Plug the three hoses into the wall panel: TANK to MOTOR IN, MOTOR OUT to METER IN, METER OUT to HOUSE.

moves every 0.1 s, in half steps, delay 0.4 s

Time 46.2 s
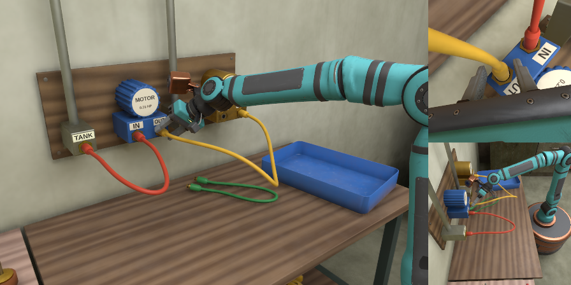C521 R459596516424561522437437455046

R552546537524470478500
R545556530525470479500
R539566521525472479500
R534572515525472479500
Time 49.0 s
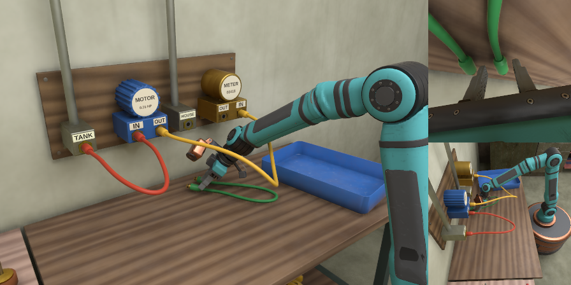C521 R488654540439578514488508401043

hold
hold
R501498498500500500460
R501498498500500500460
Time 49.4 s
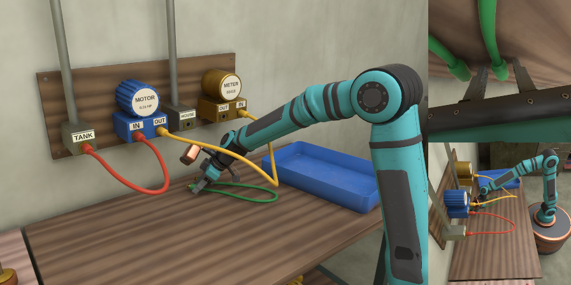C521 R482659541439578513488507401043

R501498498500500500460
R501498498500500500476
hold
hold
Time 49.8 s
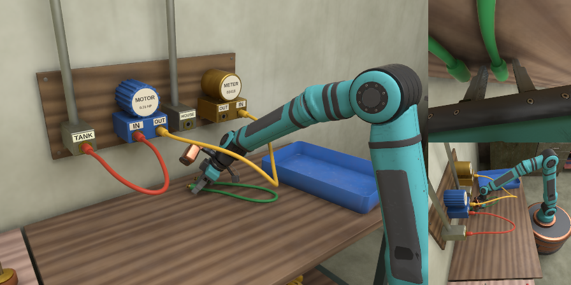C521 R482659541439578513488507401042

R510472490500506500500
R521446478497514500500
R529416457493524503500
R530402441490532503500
R525396434489540502500
R520390438488544499500
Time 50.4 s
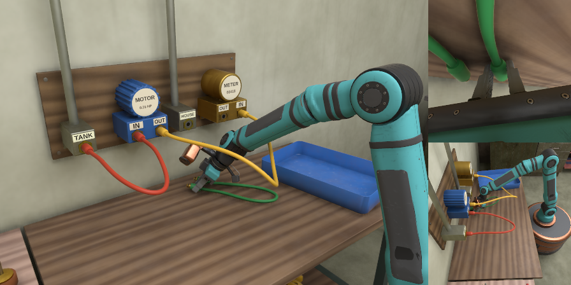C521 R483658540440579513486506401024

R513386451488544496500
R508384461489544495500
R506384467489544492500
R505382472488544489500
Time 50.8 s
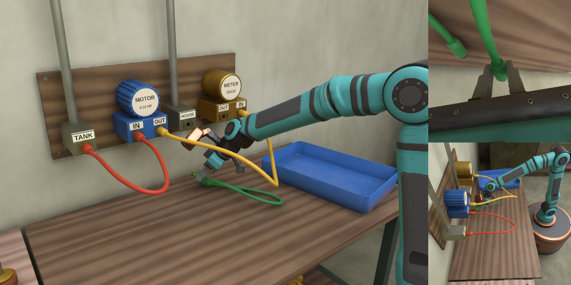C521 R487641530442579521466500406024

R507380470487542488500
R505384472487542488500
R500398483488538489500
R492422497490534490500
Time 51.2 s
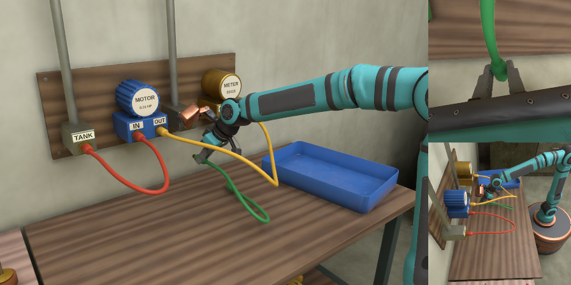C521 R489623524450582529445496417024

R492454504493522493500
hold
R501492498
hold
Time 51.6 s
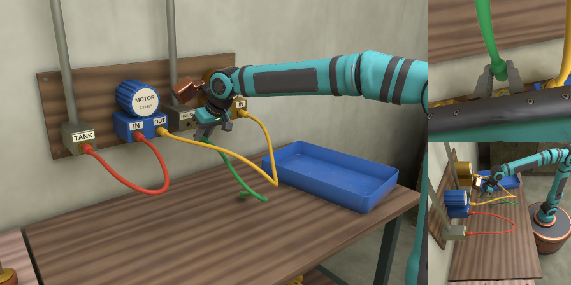C521 R489601519465587534423495436024

hold
R497494515497500498500
R490490527
R484490540496500499500
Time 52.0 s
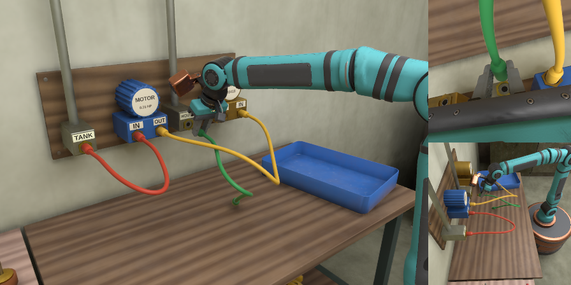C521 R488597520470589535419495442024

R480492538
R485494528
R488496521
R492496514
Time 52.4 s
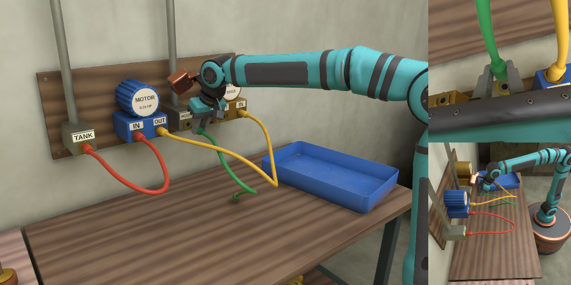C521 R487596523471589534419495442024

R493496513
R491498513
R491498513500500500500
R488498516502500501500
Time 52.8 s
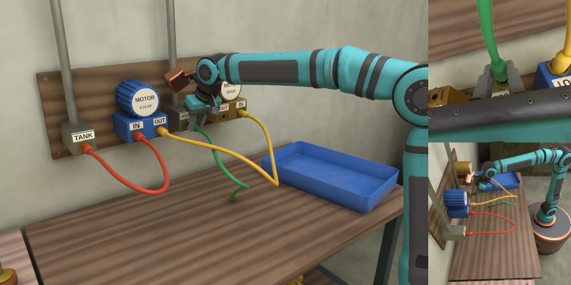C521 R484596528470590533419494442024

R487500518
R487500518
R485500521503500502500
R484502523505500504500
